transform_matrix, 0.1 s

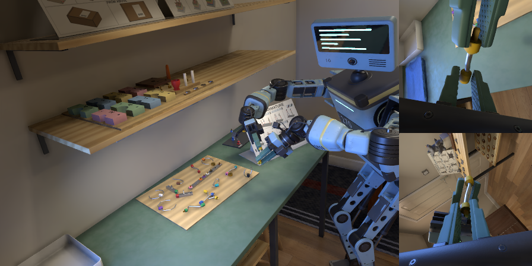R 592 155 319, -5 94 -33, -26 -33 -91, 15. L 600 212 287, 75 -13 -65, -66 -20 -72, 19. Base. Camera 842 1296 916, -1 -92 -40, -99 6 -12
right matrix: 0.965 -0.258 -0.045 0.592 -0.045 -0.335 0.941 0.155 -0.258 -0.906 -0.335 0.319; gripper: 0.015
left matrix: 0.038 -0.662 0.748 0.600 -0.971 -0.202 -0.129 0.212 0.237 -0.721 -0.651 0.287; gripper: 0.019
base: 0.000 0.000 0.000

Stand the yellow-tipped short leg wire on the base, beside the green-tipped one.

right matrix: 0.965 -0.258 -0.044 0.592 -0.046 -0.336 0.941 0.155 -0.257 -0.906 -0.336 0.319; gripper: 0.000
left matrix: 0.038 -0.663 0.748 0.600 -0.971 -0.202 -0.130 0.212 0.237 -0.721 -0.651 0.287; gripper: 0.032
